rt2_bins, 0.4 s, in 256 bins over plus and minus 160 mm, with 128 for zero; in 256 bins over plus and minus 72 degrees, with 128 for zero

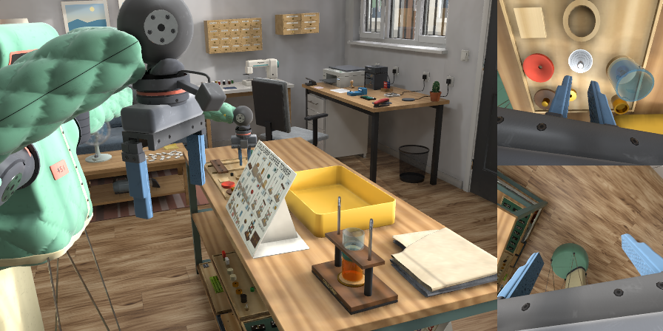R 587 -652 521, 0 0 -100, -43 -90 0, 110. L 628 705 110, 0 0 -100, 100 5 0, 24. Base. Camera 708 -1216 742, -3 95 -32, 100 2 -5

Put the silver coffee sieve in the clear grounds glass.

0 128 128 128 128 128 128 0 127 132 111 128 128 128 200 128 128 128
